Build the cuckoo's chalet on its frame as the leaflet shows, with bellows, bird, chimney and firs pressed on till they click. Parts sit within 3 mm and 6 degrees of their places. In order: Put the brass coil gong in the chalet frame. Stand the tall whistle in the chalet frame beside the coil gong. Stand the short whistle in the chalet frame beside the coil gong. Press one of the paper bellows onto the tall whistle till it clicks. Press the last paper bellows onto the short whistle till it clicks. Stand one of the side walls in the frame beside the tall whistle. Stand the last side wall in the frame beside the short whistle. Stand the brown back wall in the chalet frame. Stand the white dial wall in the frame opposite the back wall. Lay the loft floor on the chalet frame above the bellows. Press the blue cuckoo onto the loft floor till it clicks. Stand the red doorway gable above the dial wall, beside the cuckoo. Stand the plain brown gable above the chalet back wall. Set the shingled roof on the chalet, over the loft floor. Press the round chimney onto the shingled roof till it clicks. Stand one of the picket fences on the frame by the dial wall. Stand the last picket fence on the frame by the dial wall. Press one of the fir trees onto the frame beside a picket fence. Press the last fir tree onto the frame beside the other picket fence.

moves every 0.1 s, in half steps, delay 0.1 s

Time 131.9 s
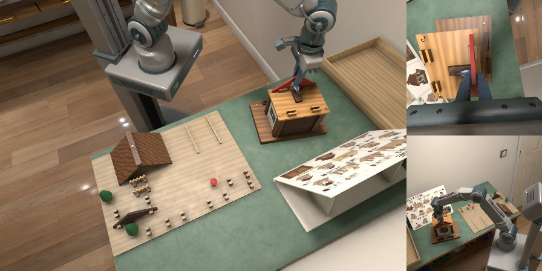C560 R570660395500600499486501599012e494566423

R500496500
R497474497
R490452493
R464450473
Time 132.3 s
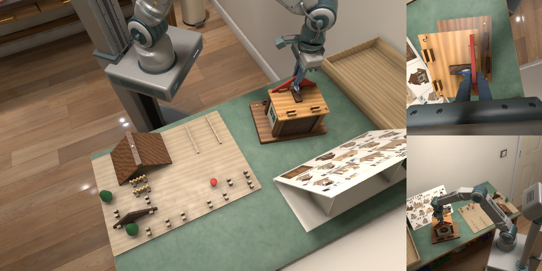C560 R569657394500600499486501599012e494565423

R433468452502498501500
R407492432502496501500
R395510424500496500500
R392520421500496500500
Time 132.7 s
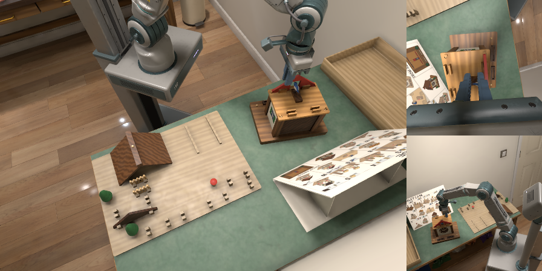C560 R555652384501600499485501599012e485561423

R392522419500494500500
R390522418499494502500
R390522418499494502500
R392522421500492500500
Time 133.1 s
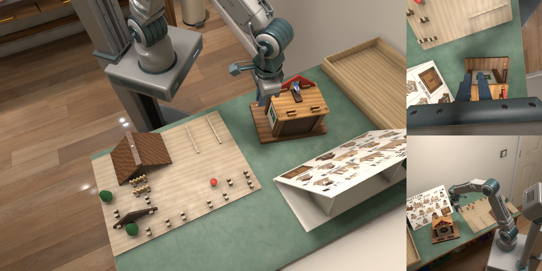C560 R534657369501600499481501598012e475558420

R390522418500492500506
R390522418499492502500
R390522420499494502500
R390524420500494500500
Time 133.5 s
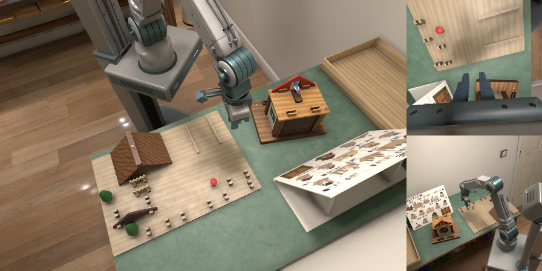C560 R512661353501600500475500597018e468557415

R390522420500492500500
R392522419500492500500
R392522419499492502500
R390522418499492502500
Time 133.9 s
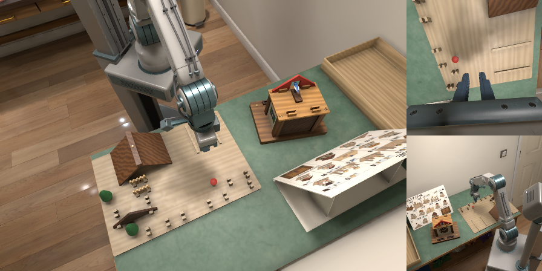C560 R490666337501600500471500596018e462560407

R390522420500492500500
R390522420500494500500
R390522420500494500500
R392522419499494502500
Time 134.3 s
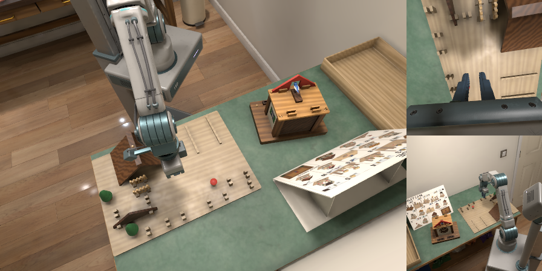C560 R468670321501600501466500594018e454565396

R392524421498494501500
R393524423
R396526426500496500500
R412532435500496500500
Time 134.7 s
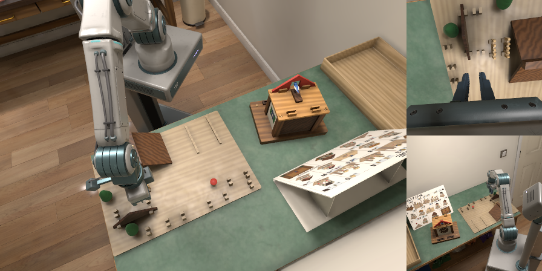C560 R447675306501600500462500593018e446573384

R431542449
R459546469
R479544486
R495528494
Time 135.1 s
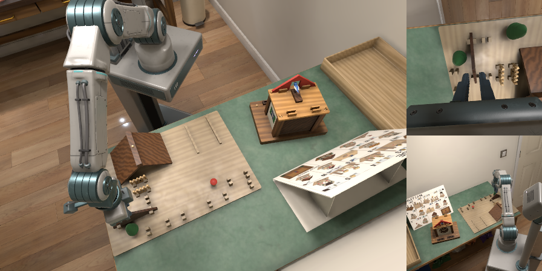C560 R434683297501600501461500592018e439584375

hold
hold
hold
hold
R500512500500498500500
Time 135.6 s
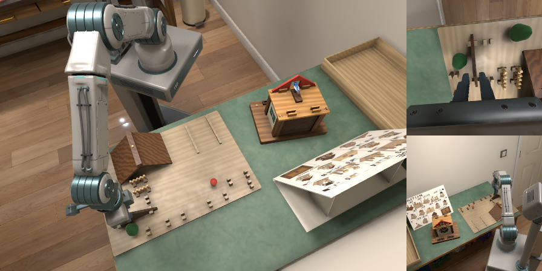C560 R434685296501600500461500592018e438586374

R499526502
R499540502
R500542500
R500536500
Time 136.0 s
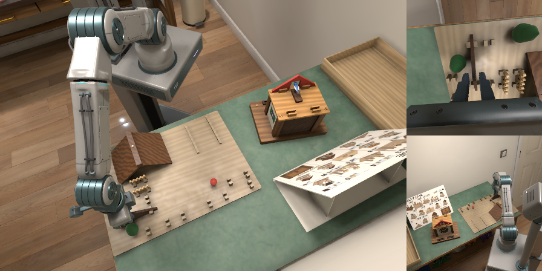C560 R434691296501600500460500592018e438588373

R500526500
R500512500
hold
hold
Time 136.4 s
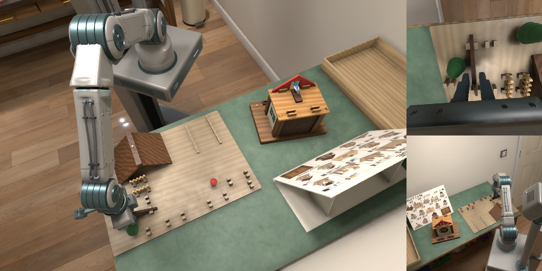C560 R434695296501600500460500592018e438590371

R500500500500500500482
hold
hold
hold
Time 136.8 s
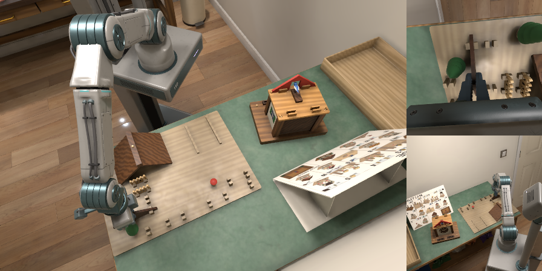C560 R434695296501600500460500592006e438590371

R500498500
R500486500
R500472500
R500462500
R500462500
R500476500
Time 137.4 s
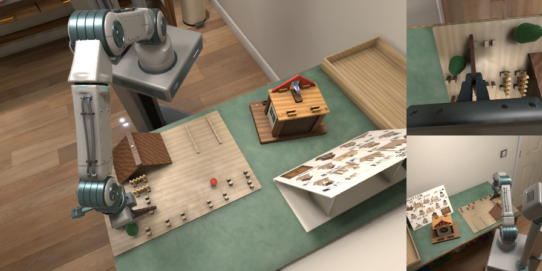C560 R434691296501600500460500592006e438588372

hold
hold
R512476508
R527452516
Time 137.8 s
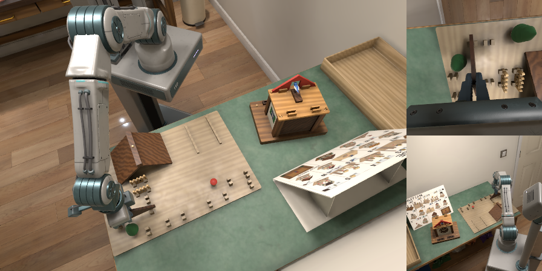C560 R434688296501600500460500592006e438587373

R556440531500502500500
R581450544502504501500
R605460553502504501500
R616464560501506498500
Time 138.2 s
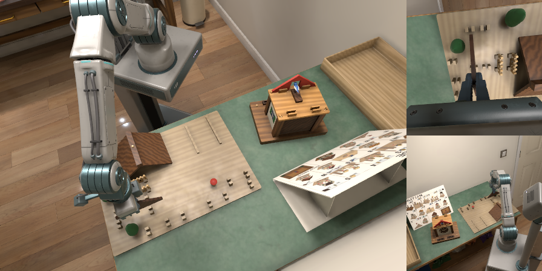C560 R443679302501600500461500592006e443579379

R620468566501506498500
R622468566501506498500
R624468567502506499500
R622468566502508499500
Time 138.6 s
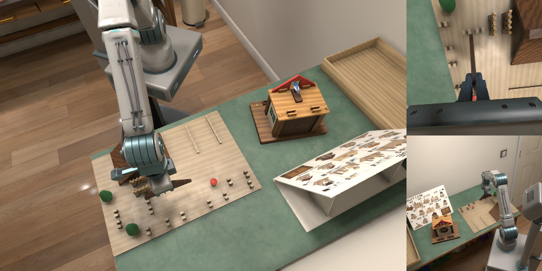C560 R467672314501600500465500594006e453570389

R622468566501508498500
R623468564501508498500
R623468564501508498500
R620470566501510498500
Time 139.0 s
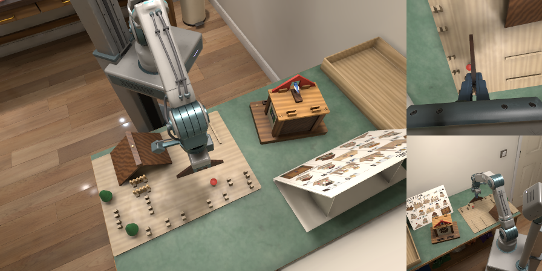C560 R492665327502600501470500595006e462565398

R622468566501510498500
R622468566501508498500
R623468564501508498500
R622468566501508498500
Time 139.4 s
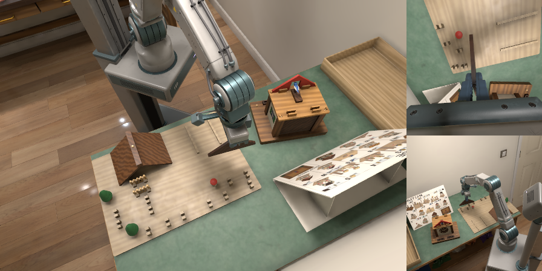C560 R516659340503600500476500597006e470563405

R622468566501508498500
R622468566501508498500
R623470564501506498500
R621470564501506498500
